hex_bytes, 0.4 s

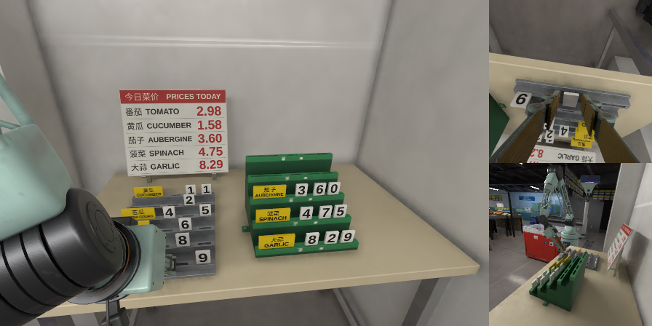R -188 413 369, -8 76 64, -99 0 -13, 46. Base. Camera 456, 1 41 91, 100 -1 0

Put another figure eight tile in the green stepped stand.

83E7FF84B800800800BD0800800800
